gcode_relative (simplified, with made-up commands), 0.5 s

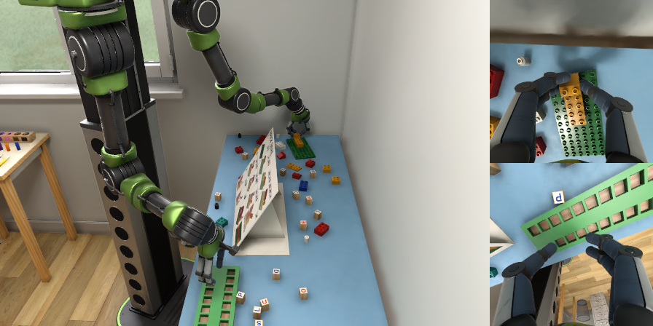R 358 -266 857, 0 0 -100, 0 -100 0, 43, tips 0 -31 145, 12 30 147, -12 30 147. L 275 747 785, -20 24 -95, 94 31 -12, 18, tips 0 20 145, 12 -10 144, -12 -22 147. Base. Camera 783 -926 1693, -37 77 -53, 91 41 -3

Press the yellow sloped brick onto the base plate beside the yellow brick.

T1 G91 G1 X0.0 Y0.0 Z0.0 A0.0 B0.0 C0.0 S44.3
T2 G91 G1 X0.3 Y-1.3 Z-8.5 A-0.1 B0.1 C0.0 S3.7
